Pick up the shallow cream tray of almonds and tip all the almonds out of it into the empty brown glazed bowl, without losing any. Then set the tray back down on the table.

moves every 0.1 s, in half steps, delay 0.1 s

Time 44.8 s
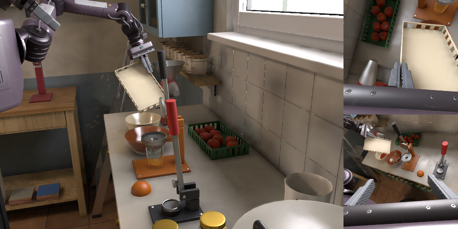C519 R425508458539565565565530431110e346502371 L474578620538590478416524451002e378501602

L503496498486492495500
L500494497
L498496497499500498500
hold
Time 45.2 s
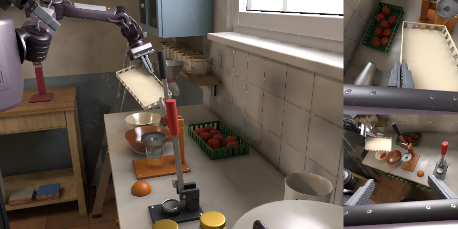C519 R425508458539565565565530430110e346502371 L475577620542586472419522446002e377503602

hold
hold
hold
L496496501
hold
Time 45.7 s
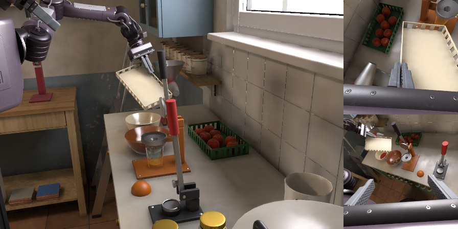C519 R425508458539565565565530430110e346502371 L475578620542586472419522446002e377503602

hold
hold
L500496497496496498500
L508490497489494496500
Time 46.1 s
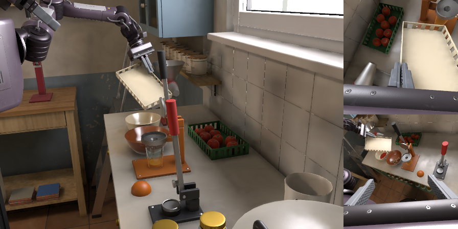C519 R425508458539565565565530430110e346502371 L475577620543586472420522445002e377503603

L527478492482488493500
L546466487478482492500
L565450480479478489500
L577436476479476489500
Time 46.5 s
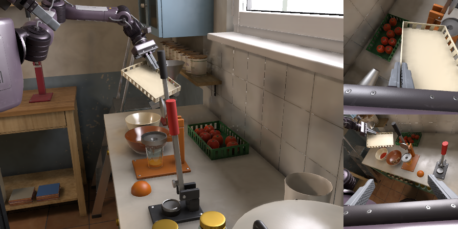C519 R425508458539565565565530430110e346502371 L483572618550580466427518434002e378506604

L579428472481476489500
L576426467481476489500e533526507
L572424462483476488500
L567424456484478489500
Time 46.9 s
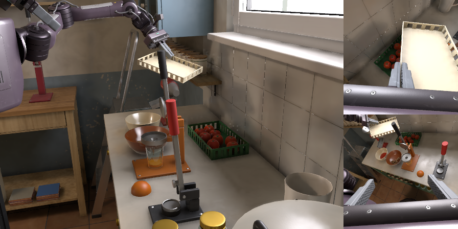C519 R425508458539565565565530430110e346502370 L503555610564569466444512418002e385513606

L562424449484478489500
L556424442486478488500
L549428432486480488500
L544432426486480488500
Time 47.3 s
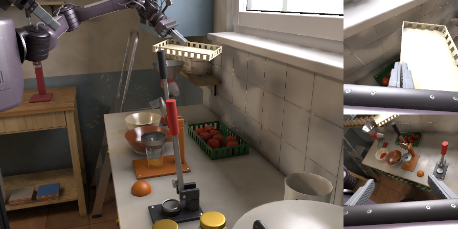C519 R425508458539566565565530430110e346502370 L515541600573561470457507410002e390514606

L536438419487482487500e530522500
L528444412489484489500
L522454404490484490500
L517462401493484491500
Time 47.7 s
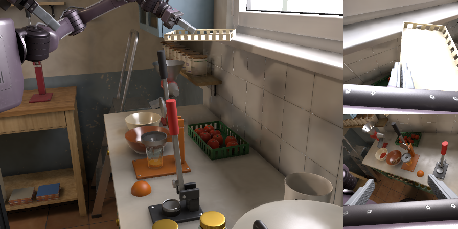C519 R425508458539566565565530430110e346502371 L523528581582553476471502404002e395518606

L512472397494486492500
L509482397492488493500
L506494397494490495500
L503504396495490496500
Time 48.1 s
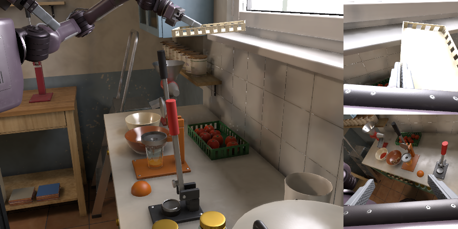C519 R425508458539565565565530430110e346502371 L526524559587547483481498402002e404520604

L503514396495490496500
L502524398498490497500
L503536402499490498500
L502546408498490501500
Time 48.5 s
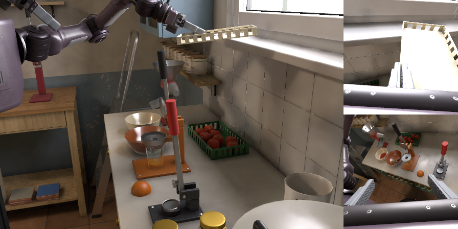C519 R425508458539566565565530430110e347502371 L528528536589545489489496401002e419526598

L503556412498490501500
L502564418500490500500e562538439
L505572428501490502500e552534442
L507576437500490503500e543534444
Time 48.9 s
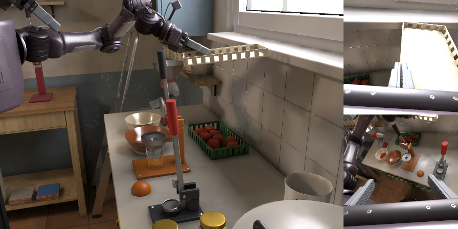C519 R425508458539566565565530430110e347502371 L529544516589546497499496400002e438537583

L508588445500490503500e530534451
L509592453501490502500
L509594463500490503500
L510598470500492503500
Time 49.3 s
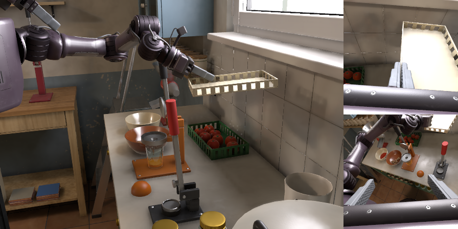C519 R425508458539565565565530430110e347502371 L532565505587549505507496400002e443544574

L513600477500492503500
L513602485502492503500
L515600491501492502500
L516600495500492503500
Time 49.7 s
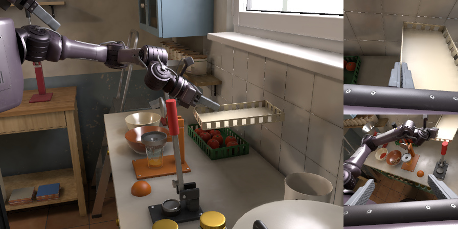C519 R425508458539565565565530430110e347502371 L536585502585551510513498401002e444549570

L516600501500494503500
L515602503501494502500
L518602507501494502500
L517600509500496503500
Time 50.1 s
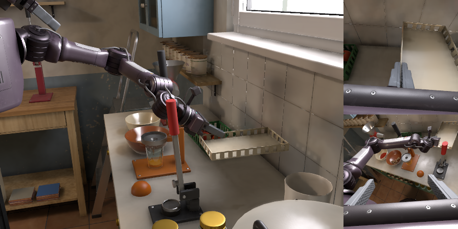C519 R425508458539566565565530430110e347502371 L540609502583553516519499402002e446553565

L517600512498496501500
L517600512500494500500
L515596513500494500500
L514592515500496500500
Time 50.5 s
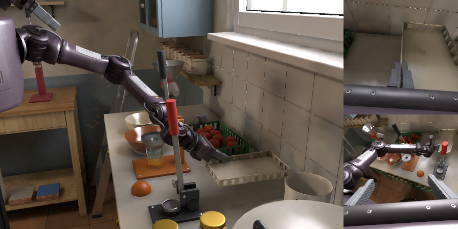C519 R425508458539566565565530430110e347502371 L545634505581554521525500403002e447562554

L510578513500496500500
L506560508
L502540506
L498530504
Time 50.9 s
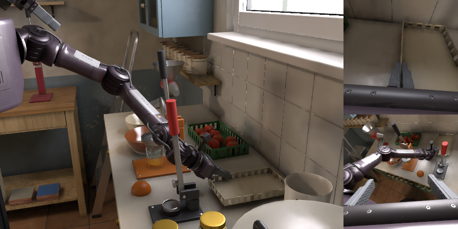C519 R425508458539566565565530430110e347502371 L547650507581555522527500404002e446568545

L498516501499498498500
L498508501
L497502500500500500500
hold
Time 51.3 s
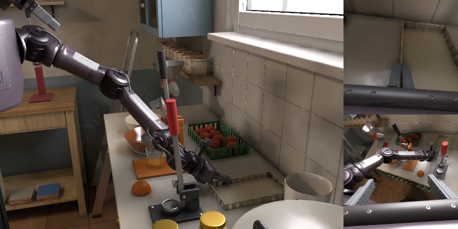C519 R424508458539565565565530430110e347502371 L547652507581554523527499404002e445569542

hold
L496500501501500502522
hold
hold
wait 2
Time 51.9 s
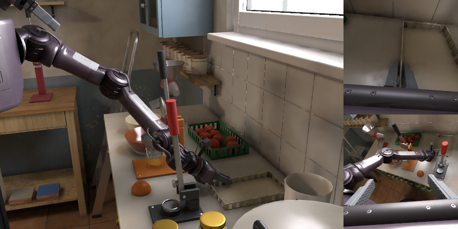C519 R425508457539565565565530430110e347502371 L547653507581555523527500404024e445570542

L497496500
L497494500
L497488500
L496480501
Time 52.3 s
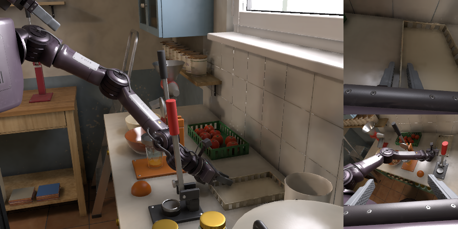C519 R425508458539565565565530430110e347502371 L547652507580555523527500404024e446569542

L494464499
L492446499500500500540
L485428497499500498540
L479416496500500500540
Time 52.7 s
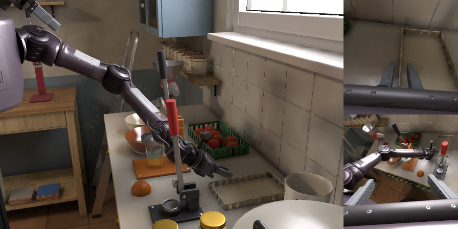C519 R425508458539565565565530431110e347502371 L546641507581555523527500404024e447564551

L475412494500500500540
L474416492502500499540e503472530
L477438493502500499540
L485462494500498500540
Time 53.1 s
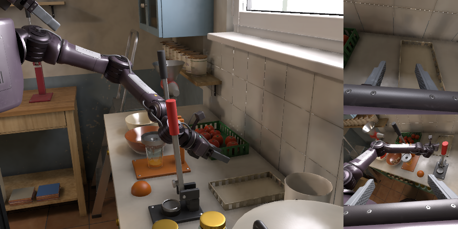C519 R424508458539565565565530431110e347502371 L541626506581554523527500404067e447559558

L492482499500498500536
hold
hold
hold
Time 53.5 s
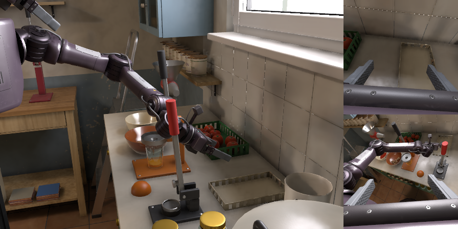C519 R425508458539565565565530430110e347502371 L540623505581554523528500404110e446558560

hold
hold
hold
hold
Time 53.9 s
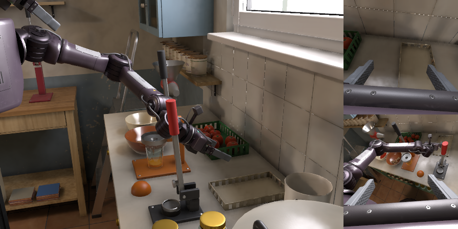C519 R425508458539565565565530430110e347502371 L540623505581554523528500404110e446558560

hold
hold
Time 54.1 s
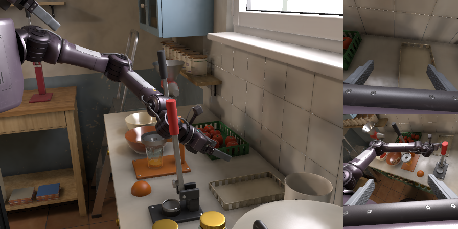C519 R425508458539565565565530430110e347502371 L540623505581554523528500404110e446558560

hold
hold
hold
hold
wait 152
done
